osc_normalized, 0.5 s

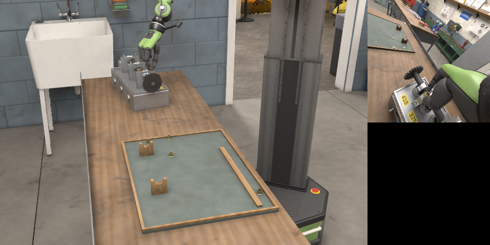R 419 -497 1020, 2 0 -100, 96 -27 2, 6, tips 15 32 124, 16 61 125, 7 45 65, -11 42 57. Base. Camera 1939 240 1562, -84 -33 -43, -36 93 -1

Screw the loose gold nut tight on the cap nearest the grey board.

[0.000, 0.000, 0.000, 0.000, 0.000, 0.000, 1.00, -0.042, 0.064, 0.001, 0.049, -0.059, -0.003, 0.000, 0.000, 0.013, 0.000, -0.001, 0.012, 0.000, 0.000, 0.000]
